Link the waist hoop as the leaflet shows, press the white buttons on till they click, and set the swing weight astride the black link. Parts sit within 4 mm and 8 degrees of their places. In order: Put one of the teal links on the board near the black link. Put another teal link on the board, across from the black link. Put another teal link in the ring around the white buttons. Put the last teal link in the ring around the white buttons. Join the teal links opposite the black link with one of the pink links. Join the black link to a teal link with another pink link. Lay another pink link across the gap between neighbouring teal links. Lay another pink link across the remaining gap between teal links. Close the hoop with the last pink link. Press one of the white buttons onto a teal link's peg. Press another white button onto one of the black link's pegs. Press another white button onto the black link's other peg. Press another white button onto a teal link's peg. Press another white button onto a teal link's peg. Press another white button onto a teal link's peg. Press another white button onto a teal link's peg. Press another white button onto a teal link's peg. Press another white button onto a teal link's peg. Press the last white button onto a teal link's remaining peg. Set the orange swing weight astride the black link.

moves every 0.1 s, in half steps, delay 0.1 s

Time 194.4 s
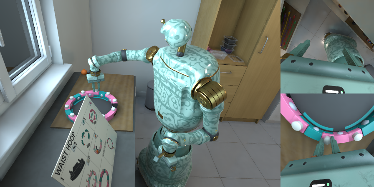C533 R437675519500600500409500459023e483625575 L550713396500600500456500590110e614674427

hold
R502500499
hold
hold
hold
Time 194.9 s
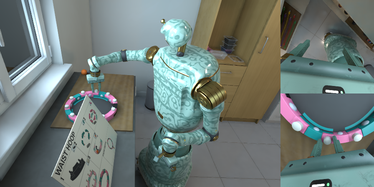C533 R437675519500600500409500459036e483626574 L550713396500600500456500590110e614674427

R500486500
R499468504500502500525
R495452523500504500500
R487444544499508498500
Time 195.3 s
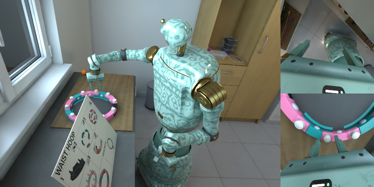C533 R437671520500600500409500460060e483624575 L550714396500600500456500590110e614674427

R475462578499514498500
R467484606500518500500
R465496617500518500500
R463500618500518500500
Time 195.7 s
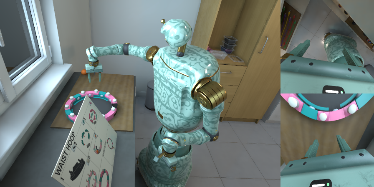C533 R431664538500600500405500470061e487615581 L550714396500600500456500590110e614674427

R463500618500520500500
R463500618501520502500
R462500620501520502500
R461500618502518499500
